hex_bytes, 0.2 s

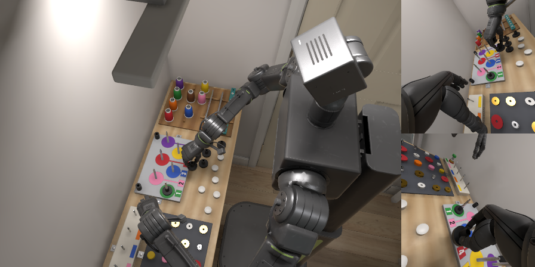R -33 1093 588, 0 100 0, -91 0 -40, 4, tips 13 26 104, 13 50 105, 5 37 57, -8 34 51, -17 33 46. L -143 1005 354, 0 100 0, 39 0 -92, 81, tips 13 10 103, 18 -89 104, 3 -89 105, -11 -90 102, -24 -88 86. Base. Camera 1201, 0 83 56, 100 0 0

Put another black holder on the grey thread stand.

75CA0A7787F880F7C8FFF8008008008008008008008008008027FF7EB8027FB7F47FD7FD802800800800000800800800800800800800800800800800800800800800800800800
